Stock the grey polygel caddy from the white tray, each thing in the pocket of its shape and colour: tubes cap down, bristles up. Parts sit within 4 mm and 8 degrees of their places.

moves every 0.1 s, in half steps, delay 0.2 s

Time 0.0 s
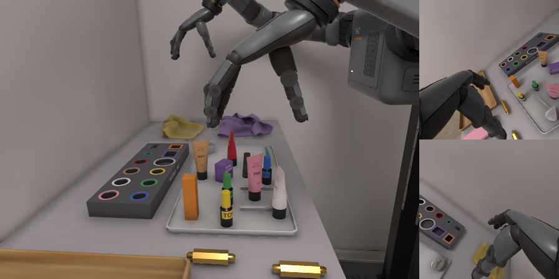C518 R486508485500600500401500511096t517487622i529606624m506607625r482607621e561488552 L516527352500600500599500488096t517513622i529394623m506393625r482393621e614525329

hold
R500496500 L500494500
R500482500e500482500 L500482500e500482500
R500466500e500466500 L500466500e502466500
R500452500e500456500 L502454500e500456500
R502448502e500454498 L502448500e496454499
R500450500e500454500 L500450500e496456499
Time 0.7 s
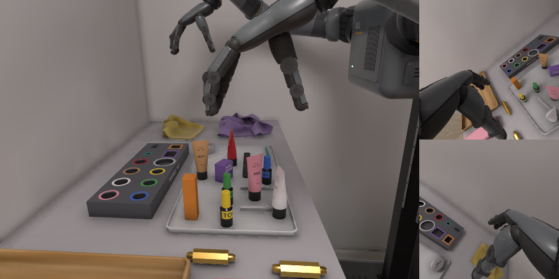C518 R486503485500600500401500511096t517487622i529606624m506607625r482607621e560484551 L516522352500600500599500488096t517513622i529394623m506393625r482393621e614521329

R500458500e500458500 L500456500e498458500
R500462500e500460500 L500460500e502460500
R500460500e500460500 L500462500e500460500
R500462500e500462500 L500464500e500462500
R502470500e500466502 L500470500e504466501
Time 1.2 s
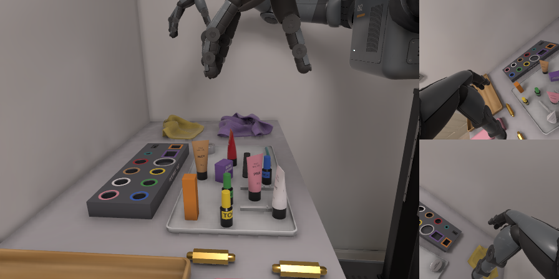C518 R486490485500600500401500511096t517487622i529606624m506607625r482607621e560472551 L516509352500600500599500488096t517513622i529394623m506393625r482393621e613509328

Re503478504 Le506478503
hold
hold
R498498500
hold
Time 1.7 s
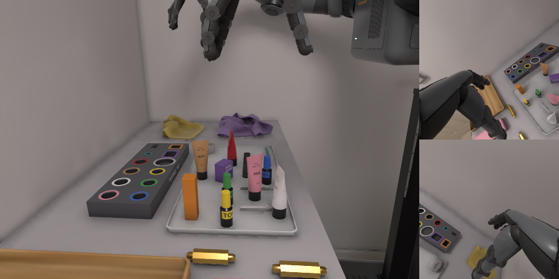C518 R486486485500600500401500511096t517487622i529606623m506607625r482607621e561465552 L516504352500600500599500488096t517513622i529394623m506393625r482393621e614502329

hold
Lm500505500r500501500
Lm500529496r502518501
Lm500553478r504547491
Li500501500m500553461r505562462
Lm500532457r503545447
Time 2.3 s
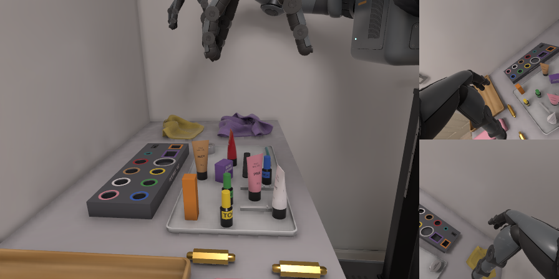C518 R486485485500600500401500511096t517487622i529606623m506607625r482607621e560465551 L516504352500600500599500488096t517513622i529394623m506403624r482398622e614503329

Lm500511471r501519458
Lm500501489
Lm500501496r500500494
L500500502t500498501i499506502
L503506510500508500500t500493502i499513502
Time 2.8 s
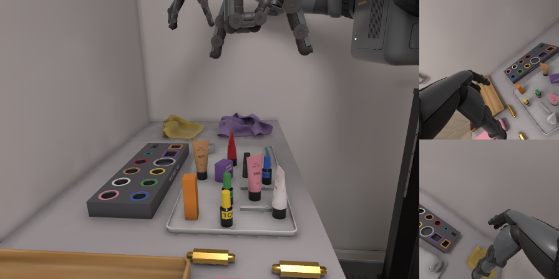C518 R486485485500600500401500511096t517487622i529606623m506607625r482607621e560465551 L516504352500600500599500488071t517513622i529395624m506455576r487460569e614503329

L507514521500518502500t500489502i499516499
L509526537503530504500t500489501i499511497
L513536553503542504500t500489498i499509490
L516544562503550504500t500490493i499511485
L517548566503554506500t500489487i499511488
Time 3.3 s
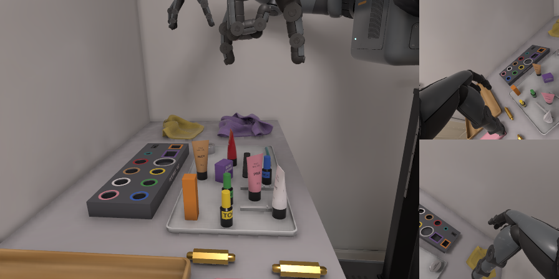C518 R486485485500600500401500511096t517487622i529606623m506607625r482607621e560465551 L517508357499600500597501475052t517502624i527412624m506456575r487460567e615505330

L517548566505556505500t500489486i499510494
L517548568505556505500t500489490i499510498
L517550568503556506500t500489495i499506499
L517550566503556506500t500490499i499505500
L517548566503556504500t500496500i500501500
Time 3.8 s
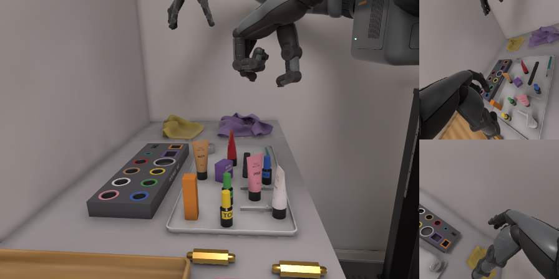C518 R486485485500600500401500511096t517487622i529606623m506607625r482607621e560465551 L521520374495600504573506432026t517485609i526429609m506456575r487460567e617511333

L517548566503556504500t501497499i500506498m500500498r500500498
L517550566503556506500t500501500i500502500m500499500r500500501
L517548566505556505500t500498500m500500501r500500501
L517548566505556505500t500499500i500500501m500500501r500500501
L515548567503554506500t500493498i499506498m500500498r500500498
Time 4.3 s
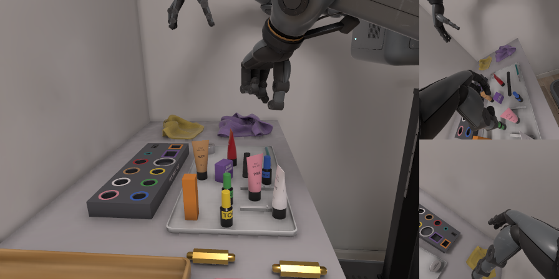C518 R486485485500600500401500511096t517487622i529606623m506607625r482607621e560465551 L526534393494599509529511405013t518476607i526436608m506456574r487460566e611514334

L515548567503554506500t500499500i500500499m500501500r500500499
L515548565503556506500t500499500i500498500m500500501
L517548564503556506500r500500501
L517548566503556506500
L515548567503554506500
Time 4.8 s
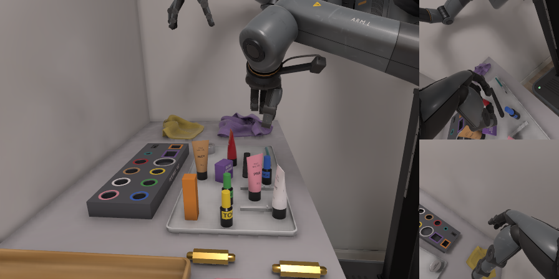C518 R486485485500600500401500511096t517487622i529606623m506607625r482607621e560465551 L530547411496599515477514404010t517473607i526436608m506457575r487460566e597517338

L515548569503554506500
L515548567503556506500
L515548567503556504500
L513548567503554504500
L513548565503552506500
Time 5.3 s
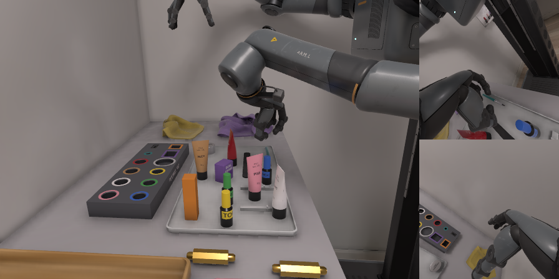C518 R486485485500600500401500511096t517487622i529606623m506607625r482607621e560465551 L534561430500598519431514429011t518473607i526435608m506456575r487460567e580523349

L514550561503550506500
L514550557503546506500
L510544541503534504500
L505534526500520502500
L501520510500508502500
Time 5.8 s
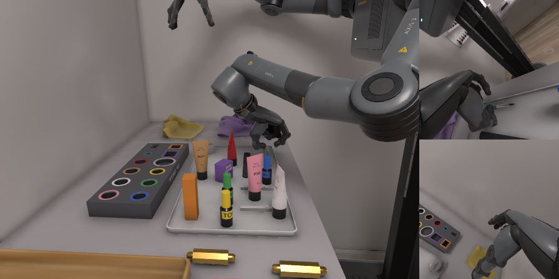C518 R486485485500600500401500511096t517487622i529606623m506607625r482607621e560465551 L538574447506598520405512470011t518473607i526435608m506456575r487460567e566528366

hold
hold
hold
L500484502502500500500
L501474504506500499500
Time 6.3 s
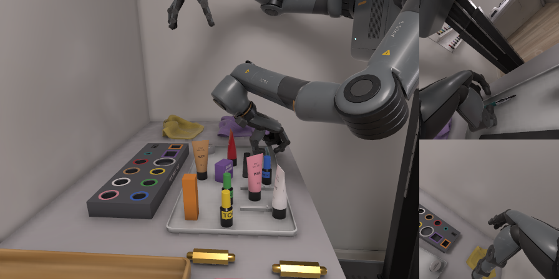C518 R486485485500600500401500511096t517487622i529606623m506607625r482607621e560465551 L539579450506598520403511479011t518473607i526435608m506456575r487460567e564529370

L501478508514500500500
L502494512520500499500
L501512510518500500500
L501526508512500498500
L501520504506500499500
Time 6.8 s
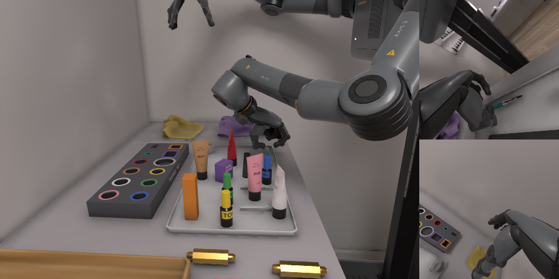C518 R486485485500600500401500511096t517487622i529606623m506607625r482607621e560465551 L539575452506595529403513480011t518473607i526435608m506456575r487460567e565529369

hold
hold
hold
L504514497
L508526497500502500500
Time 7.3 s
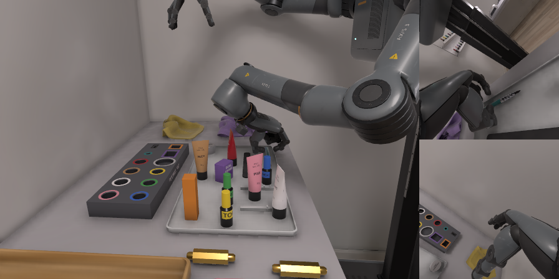C518 R486485485500600500401500511096t517487622i529606623m506607625r482607621e560465551 L539579454507594535403514480011t518473607i526435608m506456575r487460567e567530369

L512526498
L510518499
L506510499
hold
hold
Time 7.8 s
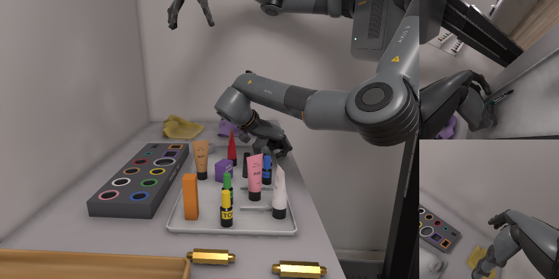C518 R486485485500600500401500511096t517487622i529606623m506607625r482607621e560465551 L541584453507594535403514481011t517473607i526435608m506456575r487460567e569531369

Lt500498501i500502501
Lt500495501i500504501
Li500505500
Li500500499
hold
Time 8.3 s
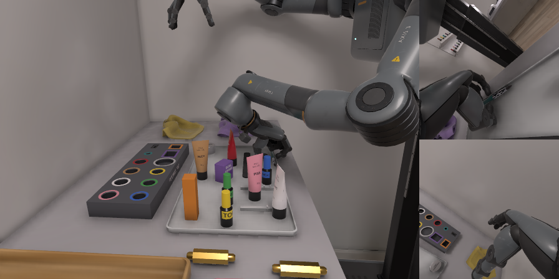C518 R486485485500600500401500511096t517487622i529606623m506607625r482607621e560465551 L541584453507594535403514481008t517471608i525436610m506456575r487460567e569531369

hold
Lt501503500i500502500
Lt501501499i500504499m500500498r500500499
Lt501498498i500506498m500500497r500500497
Lt501496498i500506498
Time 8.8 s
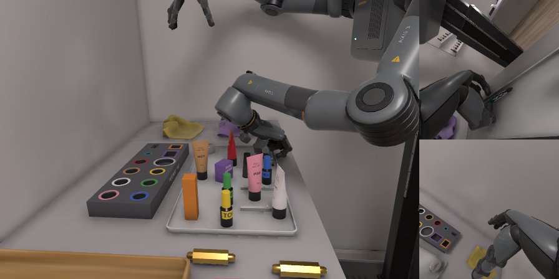C518 R486485485500600500401500511096t517487622i529606623m506607625r482607621e560465551 L541584453507594535403514481006t517469607i525437609m506456575r487460567e569531369

L500500500t500497499i499504498m500500497r500500497
L498494500i500504498m500500497r500500497
L496488501m500500497r500500497
L496482501t500498499i499506498m500500497r500500497
L498478498t500498500m500500497r500500497
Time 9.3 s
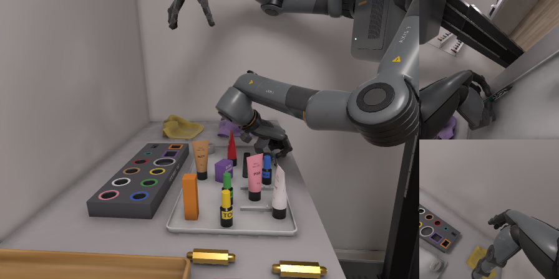C518 R486485485500600500401500511096t517487622i529606623m506607625r482607621e561465551 L542584453507594535403514481002t518466606i525439608m506456570r487460562e569532369

L500476500i500502500m500500497
L500474500t500498500i500502500m500500497r500499498
Lt500498502i500501503m500500508r500500508
Lt500498502i500502503
Lt500497502i500503502
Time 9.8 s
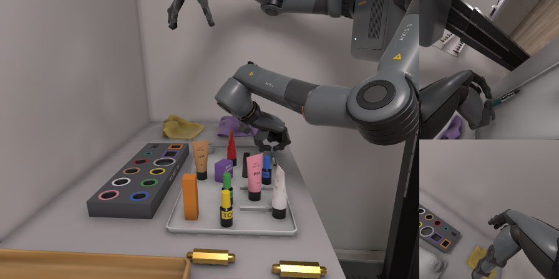C518 R486485485500600500401500511096t517487622i529606623m506607625r482607621e560465551 L541578453507594535403514481000t518463606i525445607m506456566r487459558e568530368

L500500498498500500500t500507500i501492500
L497502494494500501500
L497506492492500501500
L495508493492500499500
L495508493490500499500
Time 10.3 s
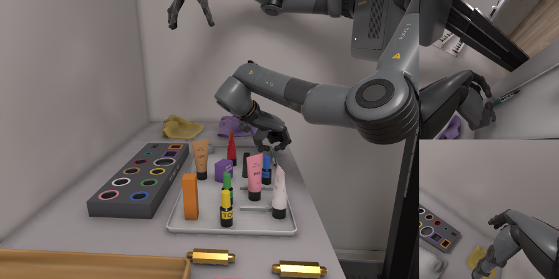C518 R486485485500600500401500511096t517487622i529606623m506607625r482607621e560465551 L541578452507594532403513481004t518468607i525439609m506456575r487460567e568530368

L495508491490498501500
L497508490490498501500
L497506490492500499500
L497504494494500499500
hold
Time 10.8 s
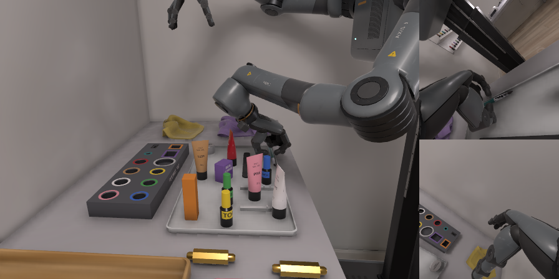C518 R486485485500600500401500511096t517487622i529606623m506607625r482607621e560465551 L540580450507597524403512479006t518469607i525438609m506456575r487460567e566529369

hold
hold
L501506504
L501512508
L500510512
L496504517500502502500
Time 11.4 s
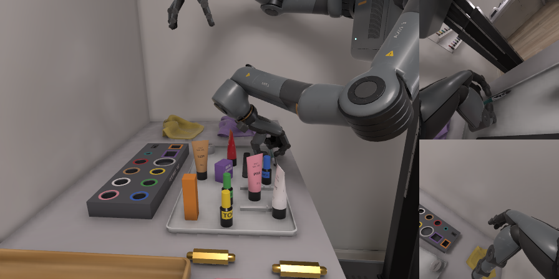C518 R486485485500600500401500511096t517487622i529606623m506607625r482607621e560465551 L540582450507597522403512479006t518469607i525438609m506456575r487460567e565529370

L496502519
L496500519500500500500
L496500517
L496502519
L494502517
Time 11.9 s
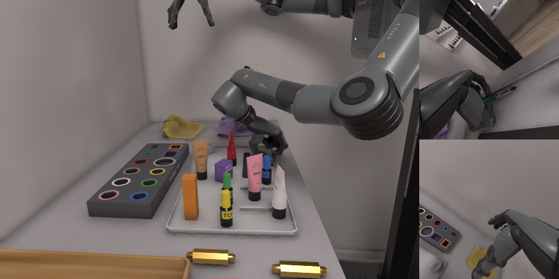C518 R486485485500600500401500511096t517487622i529606623m506607625r482607621e560465551 L539583454507597522403511479006t518469607i525438609m506456575r487460567e564530373

L494502515
L494502515
L494502513
L494502513
L493502511
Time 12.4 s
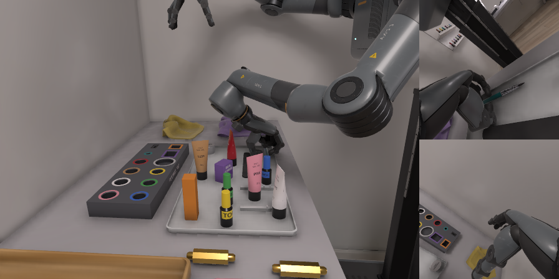C518 R486485485500600500401500511096t517487622i529606623m506607625r482607621e560465551 L537583458507597522403512479006t518469607i525438609m506456575r487460567e562530377

L497502506
hold
L500500500
hold
hold
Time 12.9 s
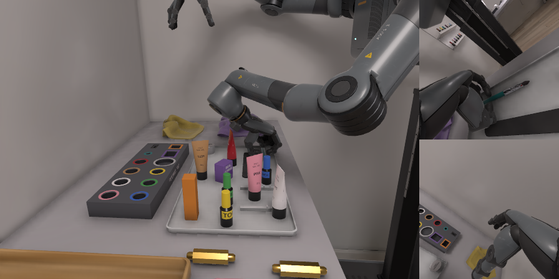C518 R486485485500600500401500511096t517487622i529606623m506607625r482607621e560465551 L536584460507597522403512479006t518469607i525438609m506456575r487460567e561530380

hold
hold
L501500490500500502500
L499500480501500504500
L499500476501500504500
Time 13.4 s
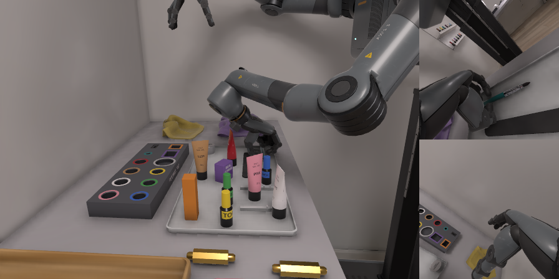C518 R486485485500600500401500511096t517487622i529606623m506607625r482607621e560465551 L536584460507597522403511479006t518469607i525438609m506456575r487460567e561530380

L499500474501502504500
L499504478
L500506486
L499506492
L499506496
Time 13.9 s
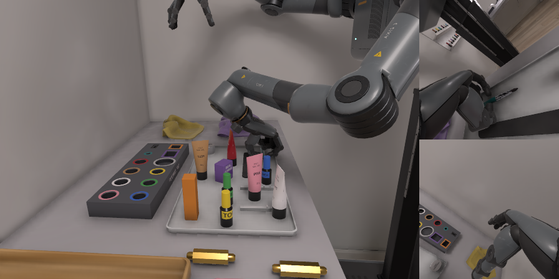C518 R486485485500600500401500511096t517487622i529606623m506607625r482607621e560465551 L536584454504597523402509480006t518469607i525438609m506456575r487460567e563529375

hold
Lt500496500i500502500
Lt500494500i500504500
hold
Li500504500
Li500505500
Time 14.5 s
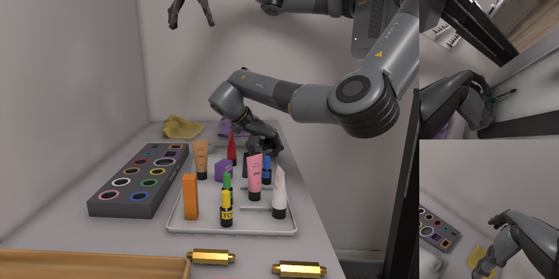C518 R486485485500600500401500511096t517487622i529606623m506607625r482607621e561465551 L536584454505597522402509480003t518466607i525438609m506456575r487460567e563529374

Lt500498500
Li500505500
Lt500497500i500506499
hold
Lt500500499i500503498
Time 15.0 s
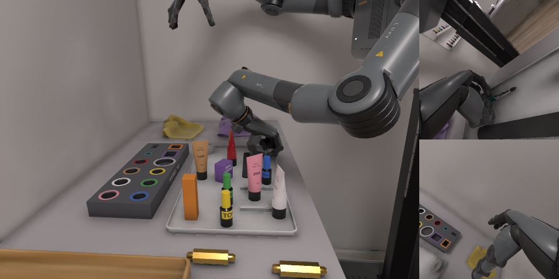C518 R486485485500600500401500511096t517487622i529606623m506607625r482607621e561465551 L536584454505597522402509480000t518463607i525441610m506456575r487460567e563529374

Lt501497498i500504497m500500498r500500498
Lt501495496i500506496m500500497r500500497
Lt501494497
L500502498i500505498m500500497r500500497
L500494498m500500497r500500497
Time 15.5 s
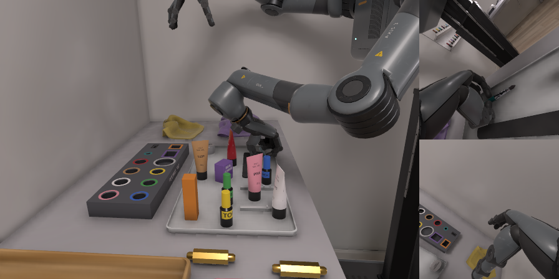C518 R486485485500600500401500511096t517487622i529606623m506607625r482607621e560465551 L536584454505597522402509480000t517463607i525442608m506456573r487460565e563529374

L500486500m500500497r500500497
L500480502t501495498m500500497r500500497
L500476500t501497499i500503499m500500497r500500497
L502474500t500498499i500502499m500500497r500499498
hold
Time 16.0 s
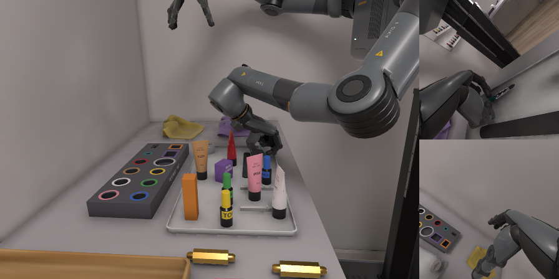C518 R486485485500600500401500511096t517487622i529606623m506607625r482607621e560465551 L536581454504597522402509480000t517463607i525442609m506456569r487460561e563529373

L500496500m500500499r500499500
Lt501497499i500503499m500500501r500500501
hold
L500496500
L500482500
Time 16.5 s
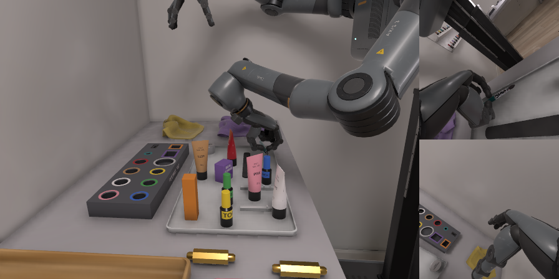C518 R486485485500600500401500511096t517487622i529606623m506607625r482607621e560465551 L536578454504597522402509480000t517463607i525442609m506456566r487459559e562528373

L498464500500498500500
L496440501499496496500
L490422499499492492500e470464486
L476414499498484484500t500497498e462458489
L464420499499476474500t501496498e468470502
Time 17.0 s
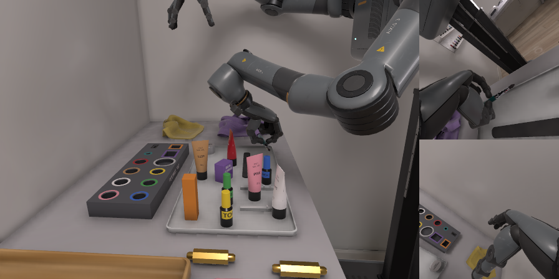C518 R486485485500600500401500511096t517487622i529606623m506607625r482607621e560465551 L535570454505597522403509479000t518463608i525442610m506456567r487459560e561527372

L456442500500470468500i500504498m500500499r500499499
L450464501499468466500t501495497i500505497m500500498r500499498
L450484501497466464500t501494497m500500497
L449496499497466464500t501496498i500503498r500499498
L447500499499466466500t501497499m500499500r500500501
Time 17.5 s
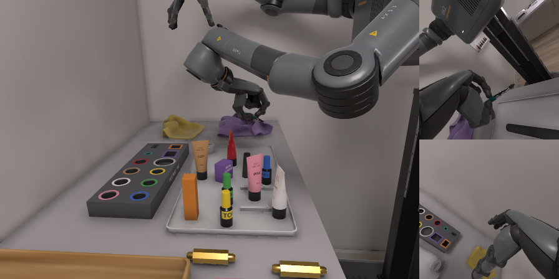C518 R486485485500600500401500511096t517487622i529606623m506607625r482607621e560465551 L526552454522595524415530458000t518463607i525442610m506456566r487458559e553519373

L449500499499464466500m500500502
L449500499497464466500r500501502
L449502499497466466500t500497498i500502499m500501502
L449502499497466466500
L451502498497466466500i500503499
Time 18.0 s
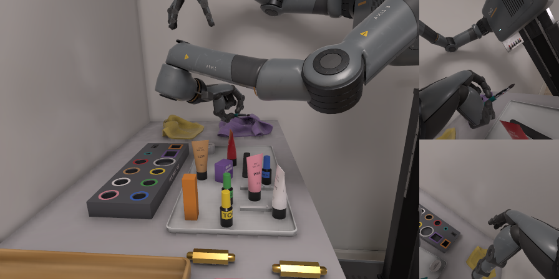C518 R486485485500600500401500511096t517487622i529606623m506607625r482607621e560465551 L513551454543584533447553434000t518463608i525442609m506456566r487458559e550519378

L451500496497466466500
L451500496499464466500i500503499
L451500498497464466500
L451502498497464466500
L453502498497466466500t501496498i500503498
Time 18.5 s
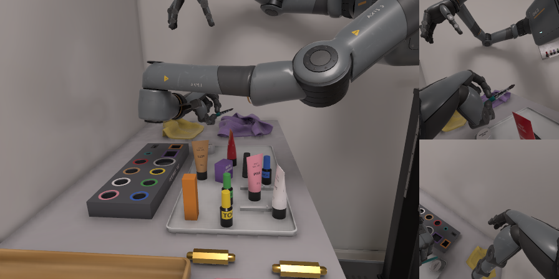C518 R486485485500600500401500511096t517487622i529606623m506607625r482607621e560465551 L500551453556568547490563423000t517463607i525442610m506456567r487458559e548517383

L453502496497466466500i500504498m500499499r500500499
L453500498499466466500t501495497i500505497m500499498r500499498
L453500498499464466500t501496498i500504498
L453502498497464466500t501495498m500500498
L453500496497464466500t501494497i499505497r500500499
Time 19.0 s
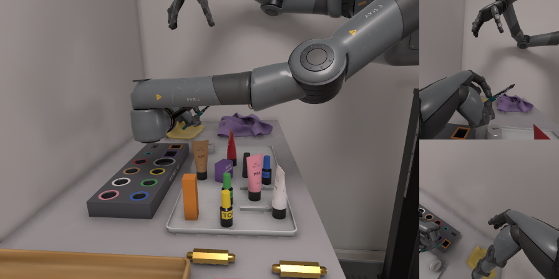C518 R486485485500600500401500511096t517487622i529606623m506607625r482607621e560465551 L487551453558550565534557425000t517463607i525442610m506455566r487458558e546516385

L455500496497466466500i499506497
L457500498497466466500m500500499
L458502500497464466500
L458502500499464464500
L457500498499464464500
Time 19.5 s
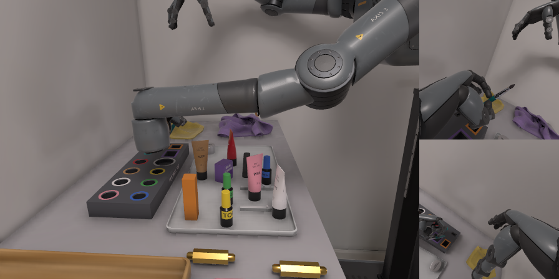C518 R486485485500600500401500511096t517487622i529606623m506607625r482607621e560465551 L474551453548534581572538441000t517463607i525442610m506455564r486458557e549519382

L456500500497464466500e513502474
L458502500497466466500
L458500500497466466500
L460502501497466466500
L462502501498468468500
